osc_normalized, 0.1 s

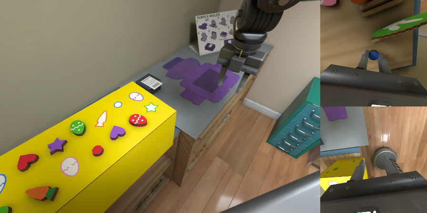R 436 -363 350, 0 0 -100, -81 -59 0, 50. L 380 745 64, 0 0 -100, 1 100 0, 27. Base. Head -18 47. Camera 127 -24 674, 65 -21 -73, -31 -95 0

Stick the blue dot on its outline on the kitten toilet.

[0.000, 0.000, 0.000, 0.000, 0.000, 0.000, 0.09, 0.043, -0.140, 0.137, -0.001, 0.017, -0.118, 0.58, 0.000, 0.000, 0.000, 0.000, 0.000]
